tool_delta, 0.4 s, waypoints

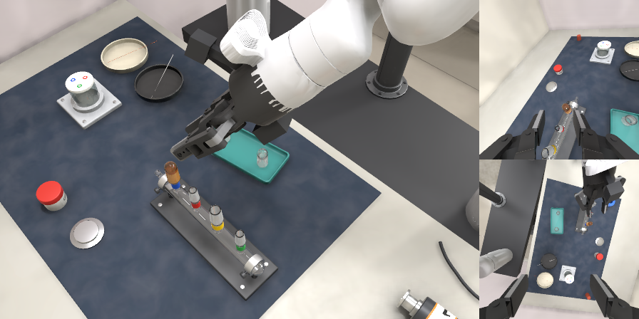R -113 259 566, 3 99 -12, -56 -9 -83, 85. L -76 449 357, -72 69 2, 28 27 92, 43. Camera 1451, -3 82 58, 100 4 0

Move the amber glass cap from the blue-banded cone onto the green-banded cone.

R500500500 L495507535490512466500
